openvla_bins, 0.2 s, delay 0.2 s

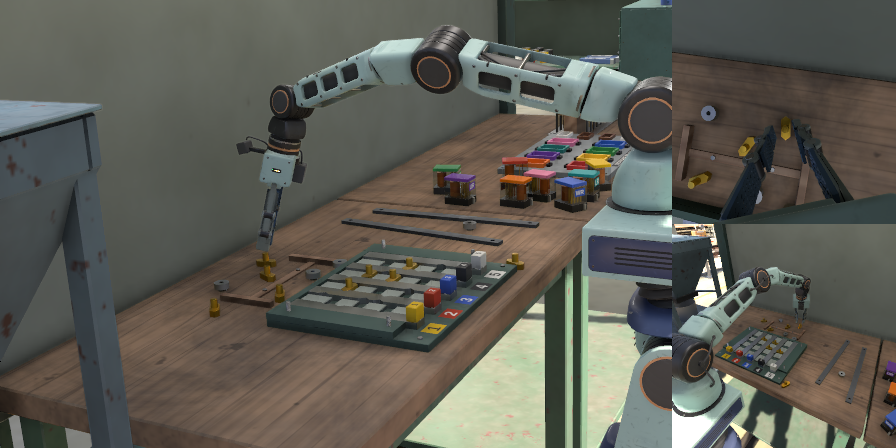R -141 26 2050, -21 93 30, 9 -28 95, 30. Base. Camera 1539, -6 -96 -28

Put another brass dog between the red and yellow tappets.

128 133 129 128 128 128 55 128 128 128
